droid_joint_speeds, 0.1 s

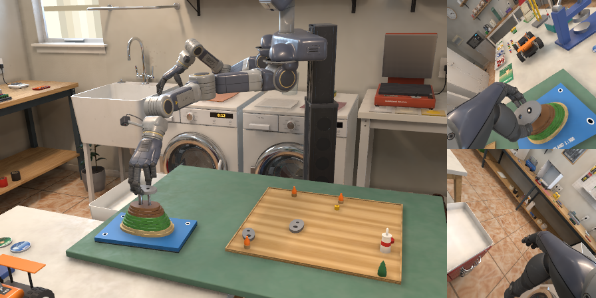R joints 39 75 -59 101 49 -98 43, 540 -174 243, 0 0 -100, 100 0 0, 96, tips 15 -12 123, 21 106 124, 4 106 125, -13 107 122, -28 104 102. L joints 22 88 90 42 -96 -52 12, 532 686 154, -1 1 -100, -30 -96 0, 41, tips 14 -15 124, 24 -71 126, 6 -72 125, -10 -43 56, -22 -42 51. Torso joints 561. Base. Camera 283 1827 657, 1 -94 -33, -100 0 -3

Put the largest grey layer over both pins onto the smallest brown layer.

[0.00, 0.00, 0.00, 0.00, 0.00, 0.00, 0.00, 0.00, 0.000, 0.000, 0.000, 0.000, 0.000, 0.000, 0.000, 0.000, 0.000, 0.000, 0.000, 0.000, 0.000, 0.000, 0.000, 0.02, -0.17, 0.01, -0.04, 0.08, 0.13, 0.04, 0.72, 0.000, 0.000, 0.000, 0.000, 0.000, 0.000, 0.000, 0.000, 0.000, 0.000, 0.000, 0.000, 0.000, 0.000, 0.000, 0.000, 0.000, 0.000, 0.00]
